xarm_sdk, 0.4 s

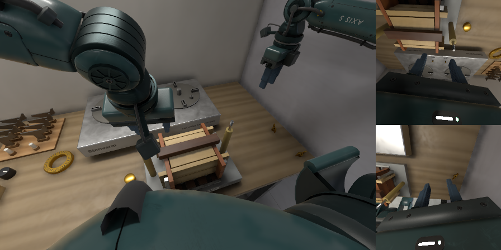R 450 -430 1038, 0 0 -100, 31 -95 0, 40. L 343 -15 1057, 32 -7 -95, 20 98 0, 55. Base. Head -18 48. Camera 104 -24 1316, 64 -21 -74, -31 -95 0
right.set_servo_cartesian([449.9, -430.2, 1037.7, 179.9, -0.2, 18.0])
right.set_gripper_position(312)
left.set_servo_cartesian([343.1, -14.6, 1056.8, -179.7, 19.0, 168.3])
left.set_gripper_position(426)
base.move(0.0, 0.0, 0.0)
head.move(-18.0, 47.9)

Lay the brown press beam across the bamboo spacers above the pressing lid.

right.set_servo_cartesian([450.2, -429.9, 1037.9, 179.9, -0.2, 18.0])
left.set_servo_cartesian([343.9, 57.6, 1048.4, -180.0, 17.3, 185.3])
